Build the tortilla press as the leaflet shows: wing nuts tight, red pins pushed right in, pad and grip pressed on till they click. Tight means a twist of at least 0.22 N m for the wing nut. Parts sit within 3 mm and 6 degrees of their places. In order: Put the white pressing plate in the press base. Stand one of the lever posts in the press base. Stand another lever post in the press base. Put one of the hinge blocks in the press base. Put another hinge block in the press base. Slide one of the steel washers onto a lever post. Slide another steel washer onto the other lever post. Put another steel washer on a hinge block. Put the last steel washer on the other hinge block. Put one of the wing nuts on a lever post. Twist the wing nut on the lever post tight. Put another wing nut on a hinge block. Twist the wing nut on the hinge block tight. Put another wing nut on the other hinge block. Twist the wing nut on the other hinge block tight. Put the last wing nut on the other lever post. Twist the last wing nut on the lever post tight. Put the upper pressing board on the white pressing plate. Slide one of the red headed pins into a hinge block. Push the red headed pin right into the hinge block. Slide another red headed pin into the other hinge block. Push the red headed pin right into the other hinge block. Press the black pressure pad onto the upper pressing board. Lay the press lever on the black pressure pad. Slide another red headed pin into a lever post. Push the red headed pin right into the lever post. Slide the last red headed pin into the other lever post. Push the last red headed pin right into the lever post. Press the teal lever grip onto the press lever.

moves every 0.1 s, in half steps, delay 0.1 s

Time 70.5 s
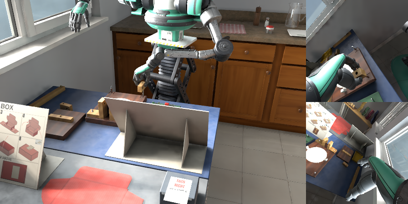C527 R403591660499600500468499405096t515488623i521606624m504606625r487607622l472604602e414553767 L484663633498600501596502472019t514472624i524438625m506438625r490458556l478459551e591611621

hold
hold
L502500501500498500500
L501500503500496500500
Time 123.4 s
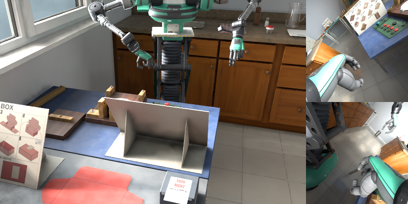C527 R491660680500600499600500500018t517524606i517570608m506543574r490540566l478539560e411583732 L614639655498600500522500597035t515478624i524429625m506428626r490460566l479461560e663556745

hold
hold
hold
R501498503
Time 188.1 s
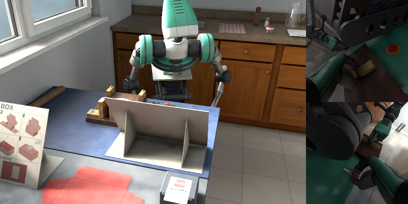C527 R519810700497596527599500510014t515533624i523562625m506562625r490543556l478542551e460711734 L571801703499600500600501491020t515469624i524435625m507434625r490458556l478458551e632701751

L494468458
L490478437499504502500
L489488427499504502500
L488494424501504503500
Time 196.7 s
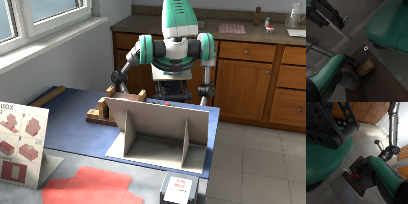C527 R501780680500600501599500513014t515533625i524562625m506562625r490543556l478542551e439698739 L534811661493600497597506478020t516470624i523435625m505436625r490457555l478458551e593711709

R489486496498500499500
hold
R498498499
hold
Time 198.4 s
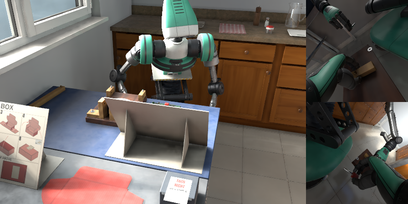C527 R500778680500600500599500513014t515533625i524562625m506562625r490543556l478542551e438697739 L555794660489599501599511492020t513470624i523435625m506434626r490457555l478458551e615711721

L557454505503488503500
L559452506501486503500
L559450508501484503500
L560448510501482503500e555476538
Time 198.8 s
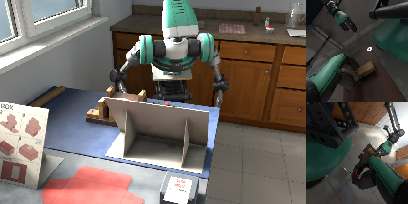C527 R500778680500600500599500513014t515533625i524562625m506562625r490543556l478542551e438697739 L568785661487599501599513503020t513470624i523435625m506434626r490457555l478458551e625708729

L560446510502482501500t506469487e554472540
Rt500517494i499493498 L560444510500482500500e549470540
L557444511499482502500e547466542
L559444512500482500500
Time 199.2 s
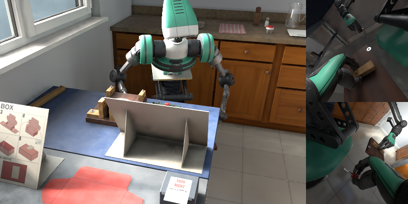C527 R500778680500600500599500513014t515533624i524562625m506562625r490543556l478542551e438697739 L581774663487599500598513517020t515470624i523435625m505435626r490457555l478458551e636701738

L559444512500482500500
L559444512500480500500
L557446511502482501500
L558446510499482502500
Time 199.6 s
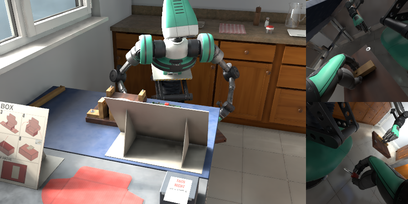C527 R500778680500600500599500513014t515533624i524562625m506562625r490543556l478542551e438697739 L594763666487599498594513530020t515470624i523435625m505435626r490457555l478458551e645692747

L554448510499482502500
L545456509500486500500
L533466507500490500500
L522478503500494500500
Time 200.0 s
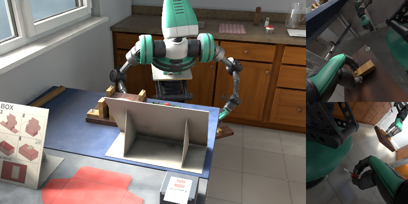C527 R500778680500600500599500513014t515533624i524562625m506562625r490543556l478542551e438697739 L604755668487599497590513541020t515470624i523435625m505435626r490457555l478458551e650684753

L512484502
L506490502500498500500
hold
L500496500500500500500
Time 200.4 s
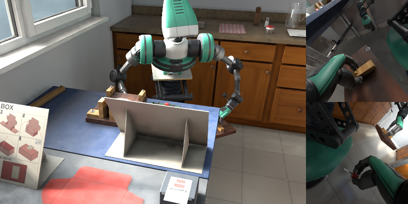C527 R500778680500600500599500513014t515533624i524562625m506562625r490543556l478542551e438697739 L606753668487599497590513542020t516470624i523435625m505435625r490457555l478458551e651682754

hold
L500494500
hold
hold
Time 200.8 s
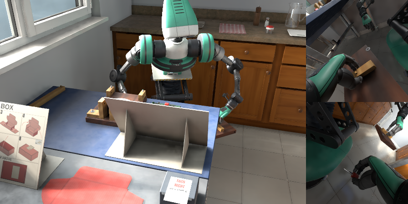C527 R500778680500600500599500513014t515533624i524562625m506562625r490543556l478542551e438697739 L606753668488599497590513542020t516470624i523435625m505435625r490457555l478458551e651682754

hold
R500494500 L500490500
R501484498497500501500e492482493 L501480498e497490503
R499472497e487464489 L501464498497500501500t502468487m500517492e492480506
R499458497498500499500e489452488 L499452497e492466506
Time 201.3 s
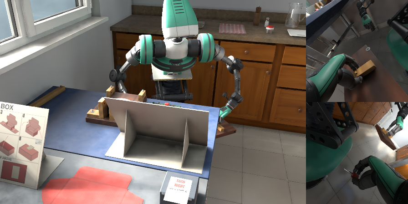C527 R500776679500600499599500513014t515533624i524562625m506562625r490543556l478542551e436693738 L606751668487599497590513542020t516470624i523435625m505435626r490457555l478458551e650680754

R500450500t502516495e491448490 L499446502e494458504
R500446500e492446493 L500440500e496454505
R500450500498500499500e495448496 L500444500e495456507
R500456500e499452497 L500450500e494460504
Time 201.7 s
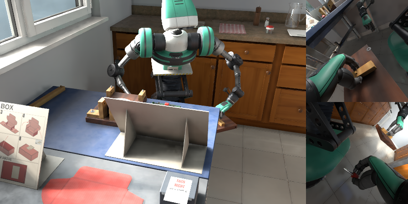C527 R500765679500600499599500513014t515533624i524562625m506562625r490543556l478542551e434681736 L606740667487599496590513542020t515470624i524435625m506435626r490457555l478458551e649671755

R499458502e501454498 L499454502498500499500e494460504
R500460500e503458497 L501456503e494460504
R500460500e505458498 L501456503e492462504
R499460502e504458499 L500456500e493462502
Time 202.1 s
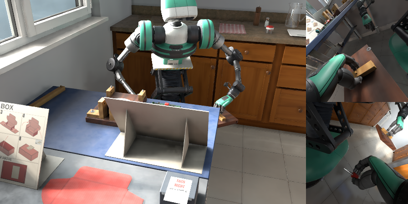C527 R500756679500600498599500513014t515533624i524562625m506562625r490543556l478542551e434672736 L606731668488599495590513542020t515470624i524435625m506435626r490457555l478458551e647663756

R499460502e503456499 L500454500e494460500
R499460502e504458499 L499454502e493460502
R499458502502500501500e504456499 L499454502502500501500e493460502
R499460504e504456499 L501456503t504468486e494460500
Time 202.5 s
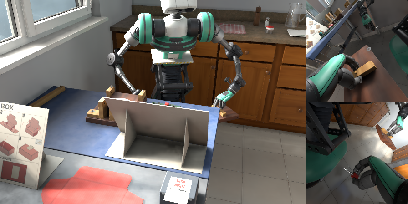C527 R500747679500600498599500513014t515533624i524562625m506562625r490543556l478542551e435662736 L606722667488599495590513542020t515470624i524435625m506435626r490457555l478458551e646655756

R499460502e503456499 L499454502e495460502
R499462502e503458499 L499456502e495462502
R499468504e504460499 L499462502e493464502
R499476504e509466499 L501474503e489468501
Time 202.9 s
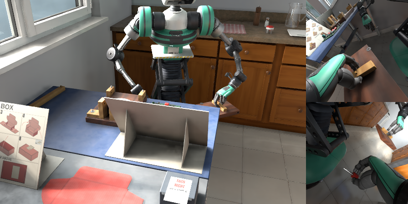C527 R500739679500600499599500513014t515533624i524562625m506562625r490543556l478542551e436653736 L606714668488599496590513542020t515470624i524435625m506435626r490457555l478458551e644647756

R499488504503500499500e507480498 Le490484499
L499494502502500501500
R500500500500500500500
hold
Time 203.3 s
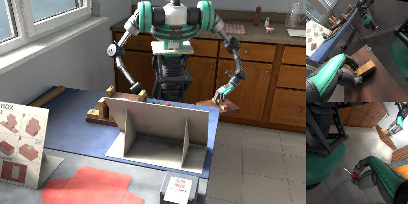C527 R500737680500600500599500514014t515533624i524562625m506562625r490543556l478542551e437651736 L606713668487599497590513542020t515470624i524435625m506435626r490457555l478458551e643645756

hold
L498474499499498502500
L497456497499494502500
L495436496499492502500
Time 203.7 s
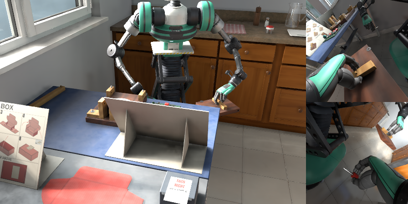C527 R500737680500600500599500513014t515533624i524562625m506562625r490543556l478542551e437651736 L605710668487599497589513543020t515470624i524435625m506435626r490457555l478458551e644644757

L493426495501492503500
L492418493501492503500
L492416493503490503500
L492414493503490503500
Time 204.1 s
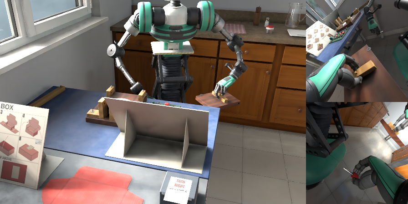C527 R500737680500600500599500513014t515533624i524562625m506562625r490543556l478542551e437651736 L604695667486599497586513549020t515470624i524435625m506435626r490457555l478458551e648639758

L492414493501490503500
L491414495501490503500
L492414493501490503500
L488416487501490504500
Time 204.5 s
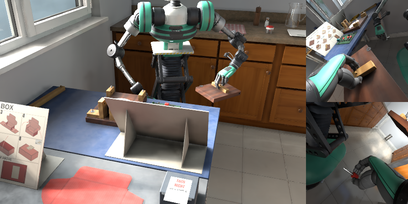C527 R500737680500600500599500513014t515533624i524562625m506562625r490543556l478542551e437651736 L603678666485599498582513555020t515470624i524435625m506435626r490457555l478458551e652634757

L483422477501488504500
L474438459501484503500t505468486m499518491
L467456444501482503500
L459476435499482502500
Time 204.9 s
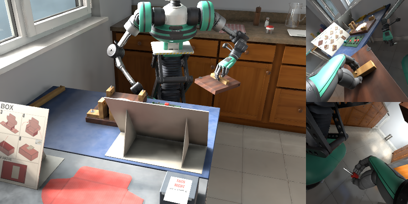C527 R500737680500600500599500513014t515533624i524562625m506562625r490543556l478542551e437651736 L598664659484599498576514563020t515470624i524435625m506435626r490457555l478458550e653633749

L457490430499482502500
L455496427497480501500
Rt500516495 L455496427497480501500
L455496429497482501500
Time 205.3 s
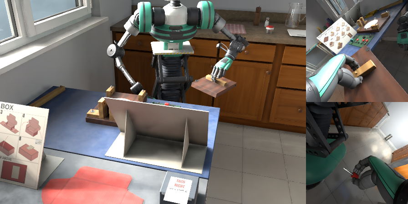C527 R500737680500600500599500513014t515533624i524562625m506562625r490543556l478542551e437651736 L589663644483599497567514573020t516470624i523435625m506435625r490457555l478458550e646639734

L455498429498482499500
L455498427498482499500
L455496427497482501500
L455496427496482501500
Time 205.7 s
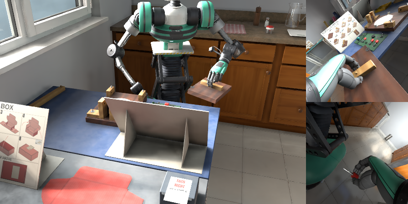C527 R500737680500600500599500513014t515533625i524562625m506562625r490543556l478542551e437651736 L579663628484599495557513581020t516470624i523435625m506436625r490457555l478458550e636643720

L455498429496480501500
L455498429497480501500
L455498429498482499500
L455496427498482499500t502468486m500517492
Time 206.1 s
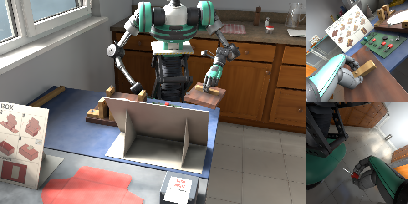C527 R500737680500600500599500513014t515533625i524562625m506562625r490543556l478542551e437651736 L570664612484599493545513588020t516470624i523435625m506436625r490457555l478458550e624643707

L455496429497482501500
L456498432496482501500
L459500435496484499500
L468510451497488497500
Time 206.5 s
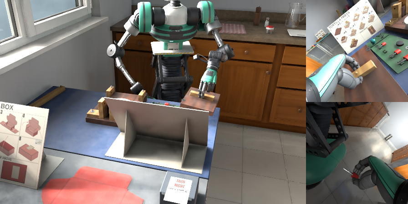C527 R500737680500600500599500513014t515533625i524562625m506562625r490543556l478542551e437651736 L561665597485599491533513594020t516470624i524435625m508435625r490457555l478458550e611639696

L478520467497492497500
L489532483497494497500
L495530496497498497500
L497524503497500497500
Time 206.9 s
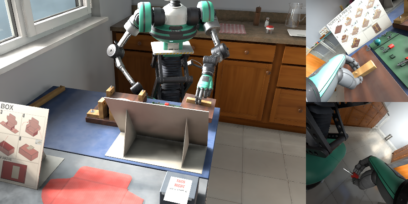C527 R500737680500600500599500513014t515533625i524562625m506562625r490543556l478542551e437651736 L556671590488599490528513595020t516470624i524435625m508435625r490457555l478458550e605638694

L499510502
L499500502
hold
L499494502
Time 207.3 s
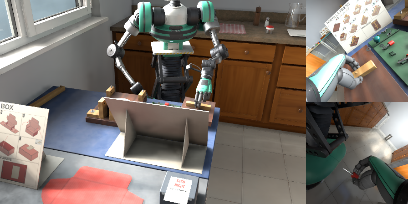C527 R500737680500600500599500513014t515533625i524562625m506562625r490543556l478542551e437651736 L556674590489599489528513595020t516470624i524435625m508435625r490457555l478458550e605639695

hold
hold
L501496503499500497500
Rt502516494 L504500501
L504502501499500497500
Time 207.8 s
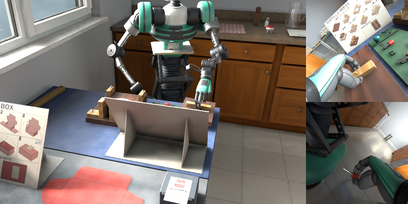C527 R500737680500600500599500513014t515533624i524562625m506562625r490543556l478542551e437651736 L557675590490599489528513595020t516470624i524435625m508435625r490457555l478458550e605639695

L506502502499500496500
L506502502
L506502502499500496500
L503502503
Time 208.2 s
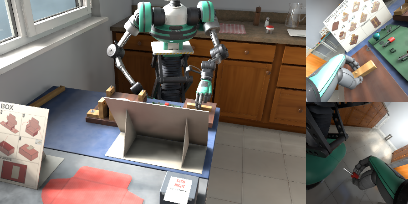C527 R500737680500600500599500513014t515533624i524562625m506562625r490543556l478542551e437651736 L558677590493599489528512595020t516470624i524435625m508435625r490457555l478458550e605639695

L503502503499500496500
L504502501
L506502502499500496500
L504502501
